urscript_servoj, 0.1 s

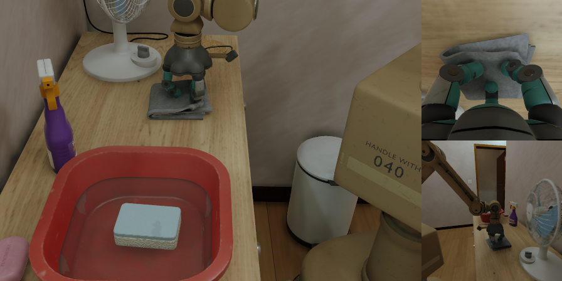R joints 56 51 143 0 90 -71, 358 -489 39, 0 0 -100, 97 26 0, 32, tips 0 -26 119, 23 13 120, -23 13 119. Torso joints 100. Camera 1014 226 624, -57 -56 -60, -71 70 3
servoj([0.9789, 0.8937, 2.4887, -0.0036, 1.5693, -1.2438])
rq_move(193)
set_thumb([0.000, -0.026, 0.119])
set_index([0.023, 0.013, 0.120])
set_middle([-0.023, 0.013, 0.119])
set_torso([0.100])

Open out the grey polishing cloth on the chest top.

servoj([0.9786, 0.9131, 2.5025, -0.0038, 1.5706, -1.2437])
set_thumb([0.000, -0.027, 0.120])
set_middle([-0.024, 0.013, 0.120])
